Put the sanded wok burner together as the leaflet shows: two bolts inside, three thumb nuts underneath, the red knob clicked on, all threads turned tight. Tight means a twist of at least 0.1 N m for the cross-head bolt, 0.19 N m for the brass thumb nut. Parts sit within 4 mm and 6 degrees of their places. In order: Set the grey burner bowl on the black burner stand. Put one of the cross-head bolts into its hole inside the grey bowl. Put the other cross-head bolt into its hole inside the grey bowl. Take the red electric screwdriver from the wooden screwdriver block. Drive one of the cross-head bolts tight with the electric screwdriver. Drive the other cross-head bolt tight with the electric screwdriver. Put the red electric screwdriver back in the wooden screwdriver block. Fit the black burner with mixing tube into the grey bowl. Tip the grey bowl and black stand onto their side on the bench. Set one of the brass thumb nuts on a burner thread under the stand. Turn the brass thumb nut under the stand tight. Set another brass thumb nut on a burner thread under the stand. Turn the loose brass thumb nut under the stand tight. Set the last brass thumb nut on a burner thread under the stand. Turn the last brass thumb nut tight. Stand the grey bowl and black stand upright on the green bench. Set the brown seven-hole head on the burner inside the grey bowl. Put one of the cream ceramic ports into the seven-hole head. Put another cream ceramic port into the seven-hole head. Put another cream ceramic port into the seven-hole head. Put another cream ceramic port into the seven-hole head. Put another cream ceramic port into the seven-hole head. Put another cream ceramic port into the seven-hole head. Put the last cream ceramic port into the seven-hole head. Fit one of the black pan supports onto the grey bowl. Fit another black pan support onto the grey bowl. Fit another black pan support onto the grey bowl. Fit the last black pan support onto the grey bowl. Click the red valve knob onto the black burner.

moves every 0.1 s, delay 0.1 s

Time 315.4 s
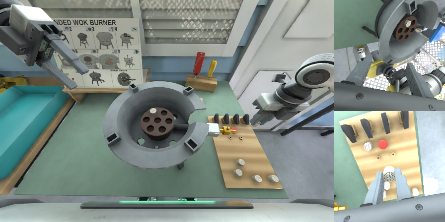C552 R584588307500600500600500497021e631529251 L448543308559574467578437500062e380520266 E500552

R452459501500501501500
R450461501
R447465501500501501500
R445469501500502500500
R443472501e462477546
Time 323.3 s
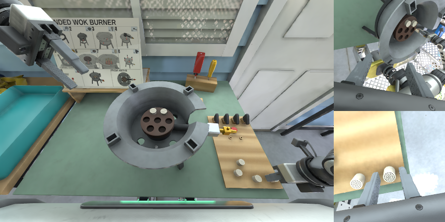C552 R602621265499600500600501499036e629525212 L448543308559574467578437500062e380520266 E500552

hold
hold
hold
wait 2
R500489500
R499477502
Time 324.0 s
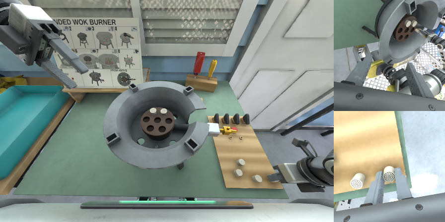C552 R602620265499600500600501499021e629525211 L448543308559574467578437500062e380520266 E500552

R496472510
R492472520
R484466530
R476459535500501500500
R470455536
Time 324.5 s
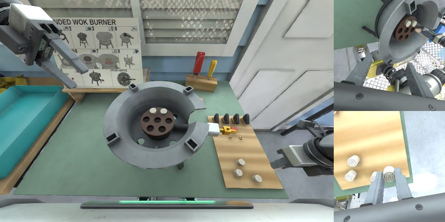C552 R597603275499600500600501499021e629526213 L448543308559574467578437500062e380520266 E500552

R465455534
R461457531500501500500
R458458529
R454459526e492493568
R451461523500501501500e484485569
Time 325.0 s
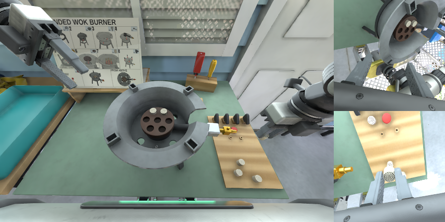C552 R577580292500600500600500497021e632528241 L448543308559574467578437500062e380520266 E500552

R449464521
R447465518500501500500
R444467515
R442470513500501501500
R440474510500501501500
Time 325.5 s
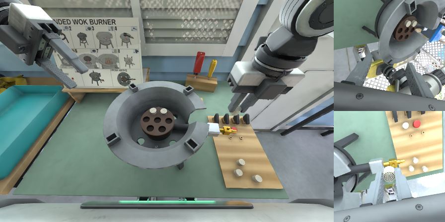C552 R548561301500600500600500496021e619518277 L448542308559574467578437500062e380520266 E500552

R439476508500501501500e448476542
R437480505e444475535
R436485503
R435491500500501500500
R435497498
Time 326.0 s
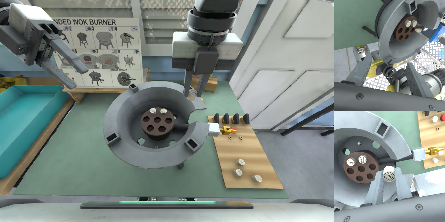C552 R515550304500600500600500494021e590506298 L448543308559574467578437500062e380520266 E500552

R437509496
R443521495501500501500
R458534496e462511508
R474542497e477516506
R489540499
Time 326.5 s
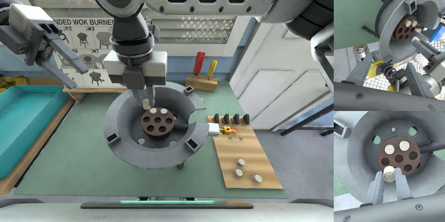C552 R487560302500600500600500493021e560506306 L448543308559574467578437500062e380520266 E500552

R498532500500500501500
R501518500
hold
R500501500
hold
hold
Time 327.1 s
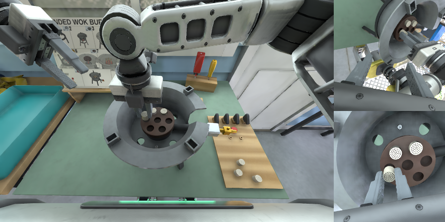C552 R485571302499600500600501493021e558512307 L448542308559574467578437500062e380520266 E500552

R500502500
R500504500
R500505500
R500505500
R500505500
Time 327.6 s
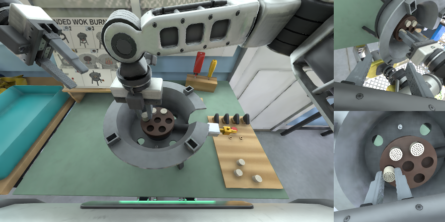C552 R485573302499600500600501493021e558513308 L448542308559574467578437500062e380520266 E500552

R500505499
R500504499
R500504500
R500505500
R500505500
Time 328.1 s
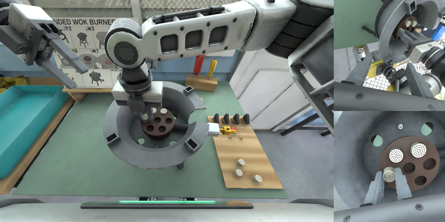C552 R485575301499600500600501493021e557514308 L448542308559574467578437500062e380520266 E500552

R500503500
hold
hold
R500500500500500500510
R500500500500500500506
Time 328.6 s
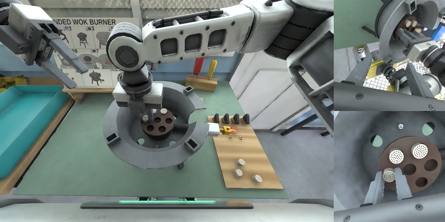C552 R485576301499600500600501493021e557515308 L448542308559574467578437500062e380520266 E500552

hold
hold
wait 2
R500493500
R500481500
R506475500500501500509
